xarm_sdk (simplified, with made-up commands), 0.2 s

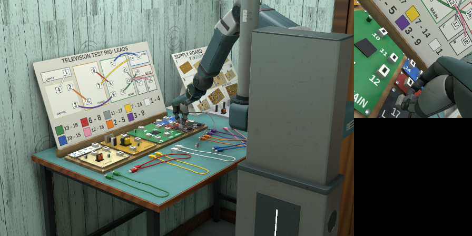R 244 647 51, 17 7 -98, 9 99 9, 1, tips 14 35 125, 16 58 125, 6 45 63. Base. Camera -1289 -545 698, 74 59 -31, 62 -78 0
arm.set_servo_cartesian([244.3, 647.3, 51.3, 174.8, 9.6, 173.9])
arm.set_gripper_position(10)
arm.move_thumb(14.2, 35.4, 124.6)
arm.move_index(16.4, 58.3, 125.2)
arm.move_middle(6.3, 44.9, 62.7)
base.move(0.0, 0.0, 0.0)

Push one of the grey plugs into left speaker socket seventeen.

arm.set_servo_cartesian([244.4, 646.9, 43.1, 174.9, 9.7, 174.4])
arm.set_gripper_position(0)
arm.move_thumb(16.6, 53.5, 118.6)
arm.move_index(18.0, 43.3, 119.7)
arm.move_middle(5.9, 45.0, 63.5)
base.move(0.2, 0.0, 0.0)
